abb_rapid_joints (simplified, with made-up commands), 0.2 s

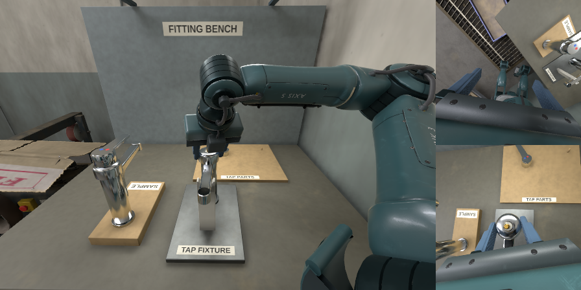R joints 138 58 -112 125 -91 89 85, 429 -264 165, 50 -20 -84, -39 -92 -1, 50. L joints 158 22 -126 77 -31 104 -138, 389 144 337, 0 0 -100, 0 -100 0, 110. Torso joints 260. Base. Head -36 26. Camera 102 -53 371, 73 -53 -43, -59 -81 0
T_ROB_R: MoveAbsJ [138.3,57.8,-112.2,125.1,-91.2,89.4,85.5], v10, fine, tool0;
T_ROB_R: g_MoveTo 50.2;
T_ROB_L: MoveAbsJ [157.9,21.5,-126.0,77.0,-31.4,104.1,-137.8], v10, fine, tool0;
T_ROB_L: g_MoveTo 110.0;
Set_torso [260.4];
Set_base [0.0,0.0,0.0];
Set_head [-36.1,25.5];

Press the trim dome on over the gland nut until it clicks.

T_ROB_R: MoveAbsJ [137.9,57.8,-112.2,124.5,-89.8,89.3,84.7], v20, fine, tool0;
T_ROB_R: g_MoveTo 40.7;
T_ROB_L: MoveAbsJ [157.8,21.3,-125.9,76.5,-31.4,104.5,-137.9], v10, fine, tool0;
Set_torso [259.1];
Set_base [0.0,-0.1,0.0];
